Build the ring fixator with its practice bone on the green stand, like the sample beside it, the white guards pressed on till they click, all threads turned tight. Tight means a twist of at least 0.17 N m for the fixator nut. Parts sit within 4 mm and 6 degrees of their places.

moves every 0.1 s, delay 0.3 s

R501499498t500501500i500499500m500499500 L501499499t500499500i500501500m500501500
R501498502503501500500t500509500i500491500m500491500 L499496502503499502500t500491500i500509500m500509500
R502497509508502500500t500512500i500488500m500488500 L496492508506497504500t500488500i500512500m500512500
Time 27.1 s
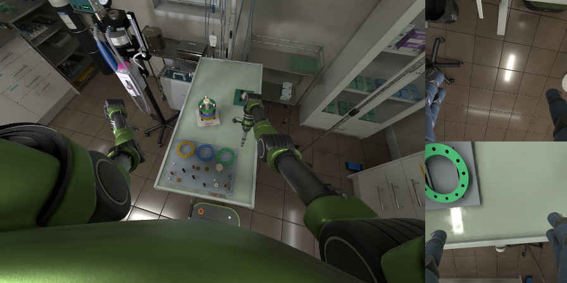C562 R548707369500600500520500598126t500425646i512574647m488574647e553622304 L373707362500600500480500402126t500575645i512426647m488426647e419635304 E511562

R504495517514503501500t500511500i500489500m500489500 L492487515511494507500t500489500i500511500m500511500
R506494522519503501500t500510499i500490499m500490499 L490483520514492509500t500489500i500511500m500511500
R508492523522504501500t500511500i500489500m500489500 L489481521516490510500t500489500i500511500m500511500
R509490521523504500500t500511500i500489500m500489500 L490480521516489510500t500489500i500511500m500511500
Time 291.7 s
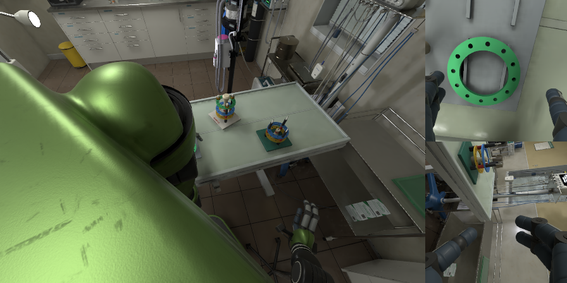C556 R584653274547517587508401515049t500466645i512533646m488533646e520644153 L462686368500600500595500532126t500575645i512426647m488426646e473656285 E552557

hold
hold
hold
hold
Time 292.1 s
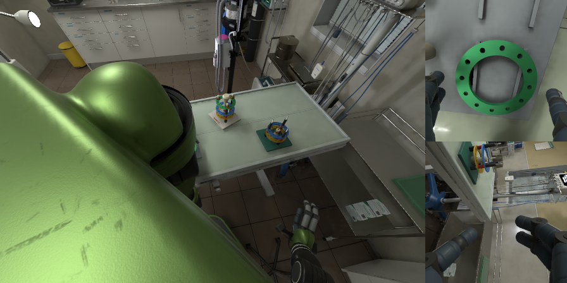C556 R584653274547517587508401515049t500466645i512533646m488533646e520644153 L459689367500600500595500531126t500575645i512426647m488426646e473656284 E552557

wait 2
L501505500
L502511500
L502517500
L501517500
L500512499
L500506499500500500500
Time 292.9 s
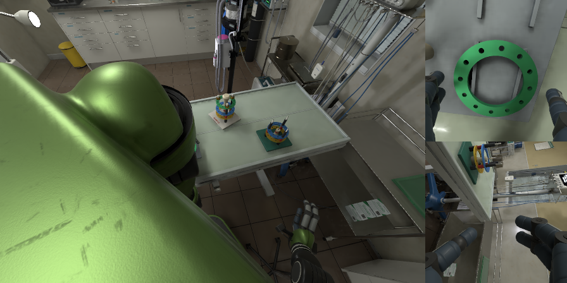C556 R584653274547517587508401515049t500466645i512533646m488533646e520644153 L460690368500600500595500531126t500575645i512426647m488426646e474656284 E552557

hold
Lt500496500i500504500m500504500
Lt500488500i500512500m500512500
Lt500488500i500512500m500512500
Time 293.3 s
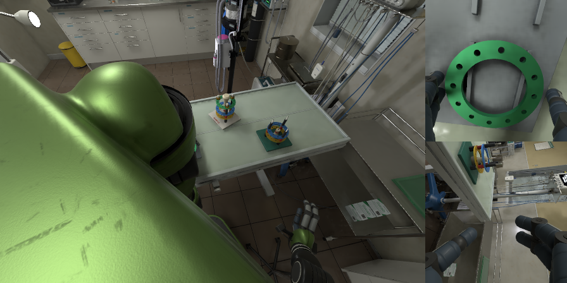C556 R584653274547517587508401515049t500466645i512533646m488533646e520644153 L460695368500600500595500531126t500575645i512426647m488426646e474656283 E552557

Lt500491500i500511500m500511500
Lt500493503i500504502m500504502
Lt500483505i500511504m500511504
Lt500474506i500517505m500517505
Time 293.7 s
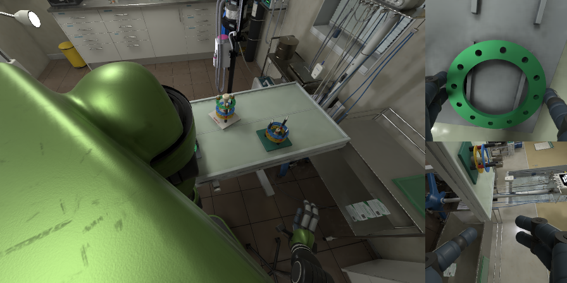C556 R584653274547517587508401515049t500466645i512533646m488533646e520644153 L460695368500600500595500531119t500569644i512433646m488433646e474656283 E552557

Li500519504m500519504
L500498500t500475503i500522503m500521503
L500493500t500476503m500522503
L500486500
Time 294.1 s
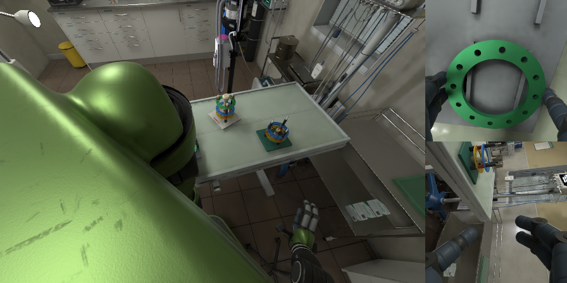C556 R584653274547517587508401515049t500466645i512533646m488533646e520644153 L460695368500600500595500531118t500567646i512432647m488432647e474656283 E552557

L500480499
L500478499
L500484499
hold
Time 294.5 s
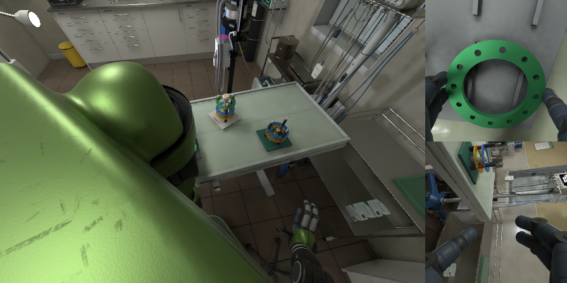C556 R584653274547517587508401515049t500466645i512533646m488533646e520644153 L460693368500600500595500531117t500568646i512433647m488433647e474656283 E552557

hold
hold
L505486500
L512473501
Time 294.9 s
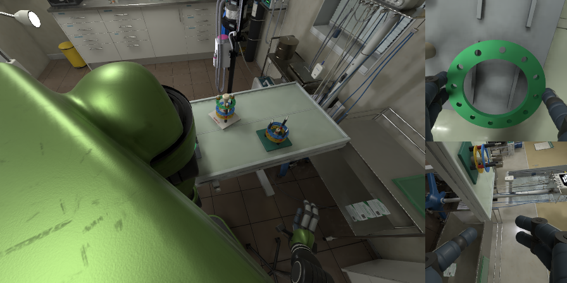C556 R584653274547517587508401515049t500466645i512533646m488533646e520644153 L460688368500600500595500531117t500568646i512433647m488433647e473656285 E552557

L526462504
L539461505
L550464507
L555468507
L558473508
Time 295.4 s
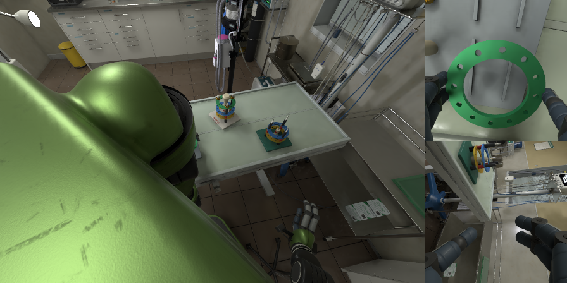C556 R584653274547517587508401515049t500466645i512533646m488533646e520644153 L466679368500600500595500531117t500568646i512433647m488433647e473656287 E552557

L559476508
L561478509
L561480508
L562481508500501499500
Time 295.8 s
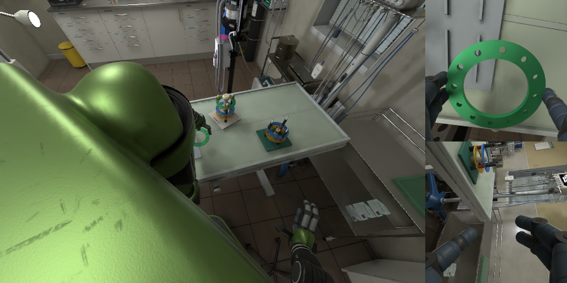C556 R584653274547517587508401515049t500466645i512533646m488533646e520644153 L482669371499600500595501531117t500568646i512433647m488433647e473656291 E552557

L562483508
L562484508
L562485508500500499500
L562486508
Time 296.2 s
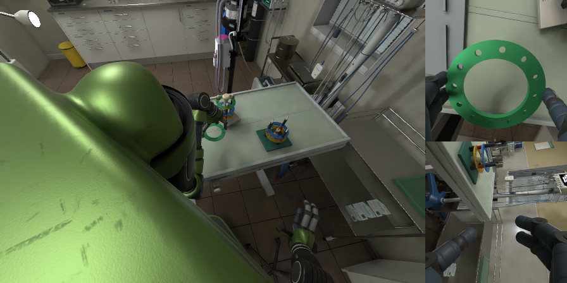C556 R584653274547517587508401515049t500466645i512533646m488533646e520644153 L504662374499600500595501531117t500568646i512433647m488434647e477655298 E552557

L563487508
L563488508
L563488509
L563489509
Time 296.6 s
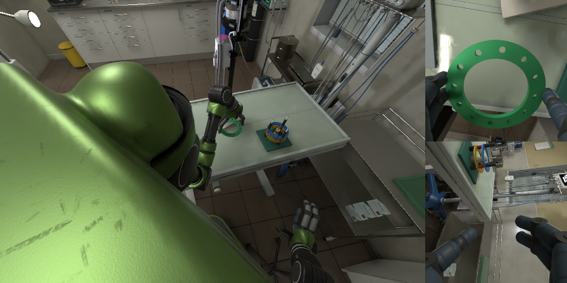C556 R584653274547517587508401515049t500466645i512533646m488533646e520644153 L526657377499600499595501531117t500568646i512433647m488434647e484652307 E552557

L563490508
L563491508
L563492508
L563494509
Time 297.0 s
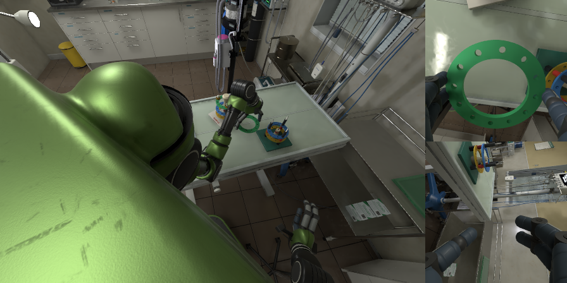C556 R584653274547517587509401515049t500466645i512533646m488533646e520644153 L549653380499600499595501531117t500568646i512433647m488434647e495648315 E552557

L563496508
L561498508
L557500507
L545505506
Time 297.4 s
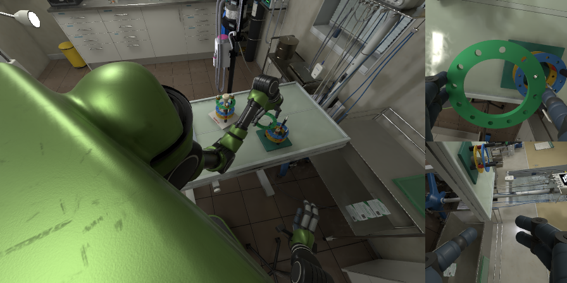C556 R584653274547517587508401515049t500466645i512533646m488533646e519644153 L571651383499600499595501531117t500568646i512433647m488434647e508640322 E552557

L532508504
L516507502t500474503i500520503m500519503
L506503501
L500500500
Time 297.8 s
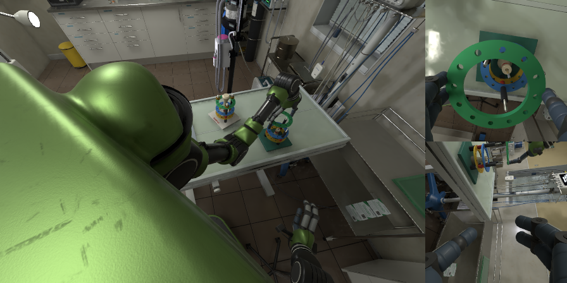C556 R583653273547517587509401515049t500466645i512533646m488533646e519644153 L593652386499600499595501531117t500568646i512434647m488434647e520631326 E552557

hold
hold
hold
hold
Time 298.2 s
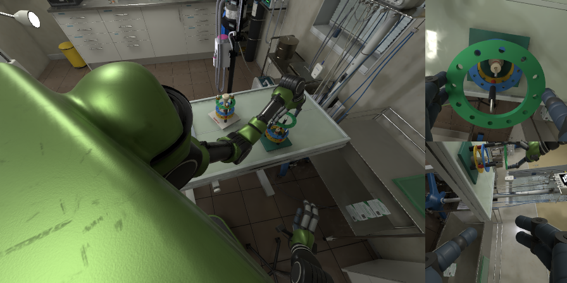C556 R583653273547517587508401515049t500466645i512533646m488533646e519644153 L596653386500600500595500531117t500567645i512433647m488433647e521630326 E552557

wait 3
L498503499
L498507499500500499500
L498511499
L499511500
L499512500
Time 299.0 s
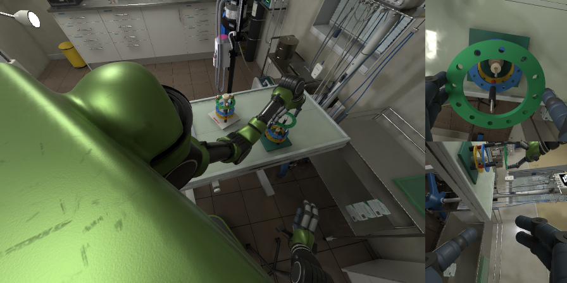C556 R583653273547517587508401515049t500466645i512533646m488533646e519644153 L596654386500600500595500531117t500567645i512433647m488433647e521631326 E552557

L499514499
L499517499
L500517499
L500511499
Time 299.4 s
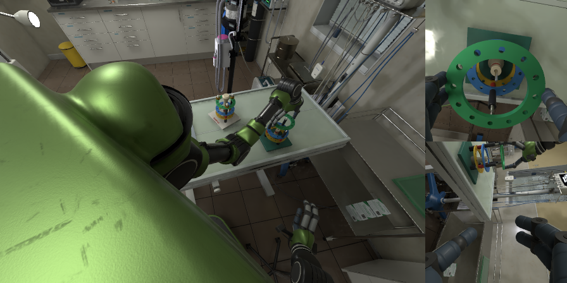C556 R583653273547517587508401515049t500466645i512533646m488533646e519644153 L596658386501600500595499531117t500567645i512433647m488433647e520632325 E552557

L499505499
hold
hold
hold
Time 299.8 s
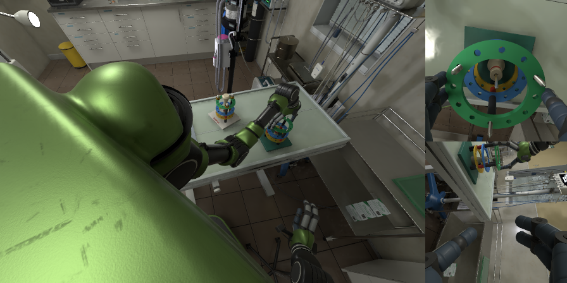C556 R583653273547517587509401515049t500466645i512533646m488533646e519644153 L596664386501600500595499531117t500567645i512433647m488433647e518633324 E552557

Lt500488502i500511502m500510502
Lt500499500i500500501m500500501
Lt500501500i500498500m500498500
Lt500502500i500497500m500497500
Lt500503501i500497500m500497500
Lt500506500i500496500m500496500
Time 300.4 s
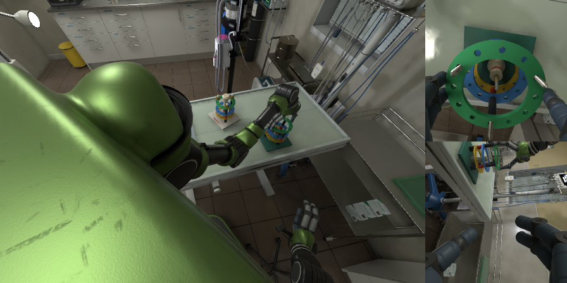C556 R583653273547517587509401515049t500466645i512533646m488533646e519644153 L596664386501600500595499531121t500569645i512431646m488431647e518634324 E552557

hold
Lt500503500
hold
hold
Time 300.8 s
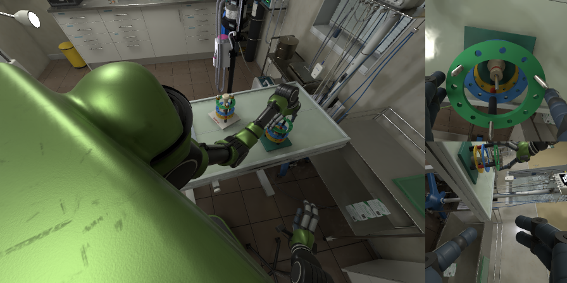C556 R583653274547517587508401515049t500466645i512533646m488533646e519644153 L596664386501600500595499531126t500575645i512426646m488426646e518633324 E552557

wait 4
L500491499
L499476499
L491461499500499500500t500491500i500509500m500509500
L477453499500497500500t500487500i500513500m500513500
L460455499500495501500t500488500i500512500m500512500
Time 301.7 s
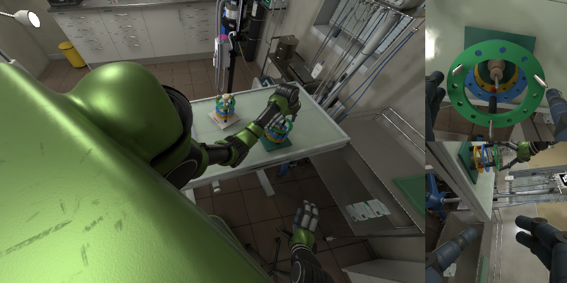C556 R583653273547517587508401515049t500466645i512533646m488533646e519644153 L596661386501600500595499531126t500575645i512426646m488426646e519633325 E552557

L446463499500493501500t500489500i500511500m500511500
L438471499500493501500t500488500i500512500m500512500
L434478499499493500500t500488500i500512500m500512500
L432483499499494501500t500489500i500512500m500511500
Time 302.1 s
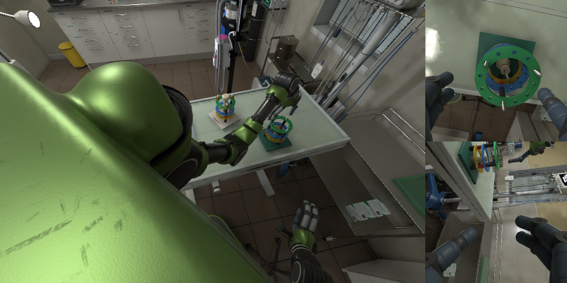C556 R583653274547517587509401515049t500466645i512533646m488533646e519644153 L585646386501600500594499535105t500562646i512440647m488440647e516634326 E552557

L431487499499494501500t500488500i500512500m500512500
L430490499499493501500t500488500i500512500m500512500
L430492499500493501500t500488500i500512500m500512500
L430495499500493501500t500488500i500512500m500512500
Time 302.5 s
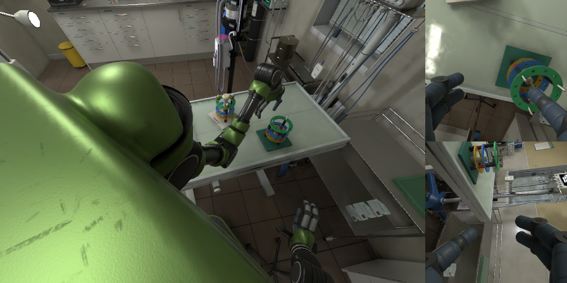C556 R584653274547517587508401515049t500466645i512533646m488533646e519644153 L562639386501600500590500543077t500548646i512454647m488454647e506639326 E552557

L430497499500494501500t500488500i500512500m500512500
L430498499499493501500t500488500i500512500m500512500
L430500498499493501500t500495499i500504499m500504499
L431502498499493501500t500481494i500514496m500515496
